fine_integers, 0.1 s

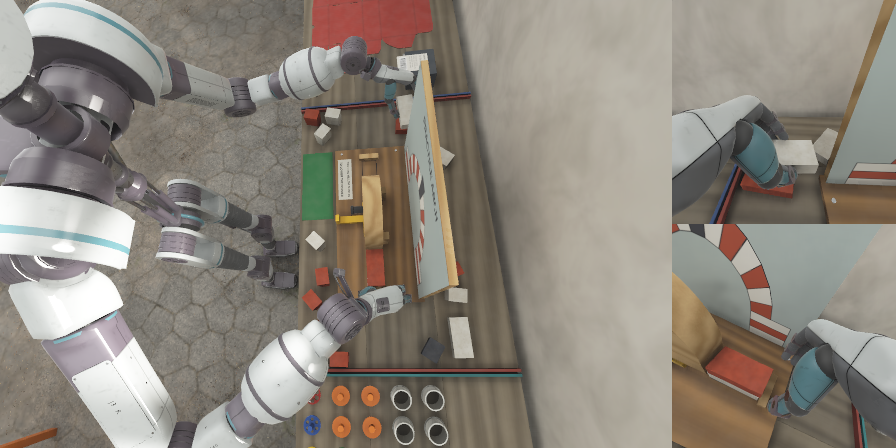R 583 -256 103, -9 21 -97, 100 4 -8, 74, tips 21 11 153, 29 105 155, 6 105 155. L 709 360 118, 25 -46 -85, -95 -31 -11, 51, tips 21 -22 153, 30 -92 155, 6 -96 154. Base. Camera 557 -330 1024, -10 30 -95, 99 -2 -11
58318,-25636,10328,-20417,-21039,-1326,7420,2134,1052,15343,2937,10480,15490,557,10545,15484,70928,36032,11786,22590,-16943,7229,5130,2093,-2202,15334,2957,-9152,15483,574,-9592,15427,0,0,0

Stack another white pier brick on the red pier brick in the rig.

60026,-30415,9699,-20805,-21763,798,7461,2141,1049,15344,2933,10502,15490,560,10567,15487,65939,34255,12191,22412,-17155,7302,3633,2250,-4140,15013,2928,-7850,15260,598,-9007,15317,12,13,0
